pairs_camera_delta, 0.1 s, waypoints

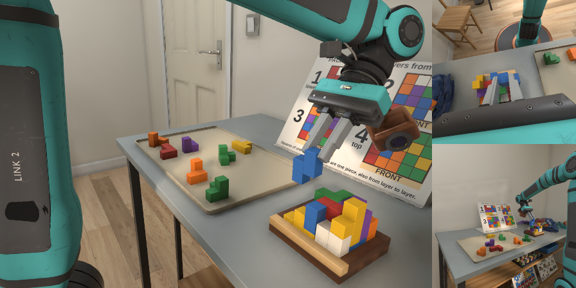R 162 11 460, -54 84 -8, -57 -29 77, 20. Camera 321, 0 -94 -35

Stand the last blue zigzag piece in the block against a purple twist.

position x=+5 y=+3 z=-17 rotation rx=-2.3 ry=+1.3 rz=+3.7 grip=-20
